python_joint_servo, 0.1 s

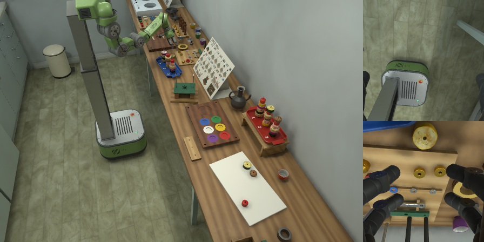R joints -35 15 58 36 28 -114 -22, 581 106 973, 31 1 -95, -5 100 0, 49, tips 18 -33 147, 18 33 146, -18 33 147, -18 -33 146. L joints 89 29 69 1 137 124 -126, 96 751 1008, 0 0 -100, 100 10 0, 126, tips 18 74 147, 18 -74 147, -18 -74 147, -18 74 147. Torso joints 744. Base. Camera 70 -1900 2141, 20 68 -71, 96 -28 0
right.servo_j([-0.615, 0.259, 1.009, 0.622, 0.482, -1.982, -0.384])
right.gripper.move(0.049)
right.move_thumb(0.018, -0.033, 0.147)
right.move_index(0.018, 0.033, 0.146)
right.move_middle(-0.018, 0.033, 0.147)
right.move_ring(-0.018, -0.033, 0.146)
left.servo_j([1.546, 0.512, 1.211, 0.020, 2.389, 2.163, -2.203])
left.gripper.move(0.126)
left.move_thumb(0.018, 0.074, 0.147)
left.move_index(0.018, -0.074, 0.147)
left.move_middle(-0.018, -0.074, 0.147)
left.move_ring(-0.018, 0.074, 0.147)
torso.move(0.744)
base.move(0.000, 0.000, 0.000)

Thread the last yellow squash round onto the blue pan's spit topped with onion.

right.servo_j([-0.613, 0.247, 0.935, 0.634, 0.425, -1.869, -0.431])
right.move_middle(-0.018, 0.033, 0.146)
left.servo_j([1.546, 0.516, 1.205, 0.020, 2.391, 2.161, -2.202])
